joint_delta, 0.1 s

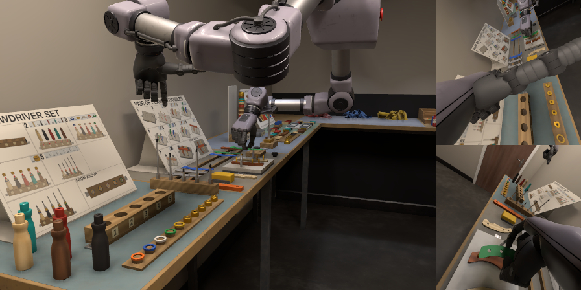R joints -9 27 99 -118 78 104, 339 -217 926, 0 0 -100, 25 97 0, 8, tips 15 29 108, 22 60 110, 5 43 68, -12 41 60, -27 38 55. L joints 7 56 108 -102 87 138, 390 329 1122, -9 15 -99, -49 85 17, 76, tips 122 -1 32, 30 -143 97, 5 -40 64, -11 -38 59, -27 -36 55. Torso joints 763. Base. Camera -73 1118 1196, 36 -92 -18, -93 -37 0

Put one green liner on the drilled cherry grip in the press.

R490481473490483469492t501504498i500496498m500500500r500500500l500500500 L500499500499500500500t500500500i500500500m500500501r500501500l500501501
